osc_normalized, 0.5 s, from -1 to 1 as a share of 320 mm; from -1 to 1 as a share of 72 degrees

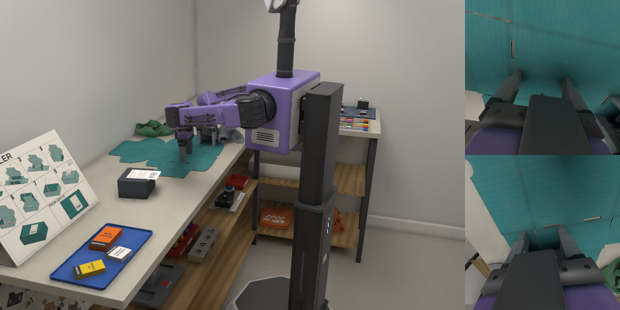R 515 -214 21, 0 -1 -100, 96 28 0, 62. L 516 -33 15, 0 0 -100, 27 -96 0, 84. Base. Camera -544 1547 768, 43 -82 -37, -88 -47 1

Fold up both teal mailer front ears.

[0.016, -0.054, 0.001, 0.000, 0.000, 0.000, -0.32, -0.055, 0.125, 0.000, 0.000, 0.000, 0.000, -0.79, 0.000, 0.000, -0.001]
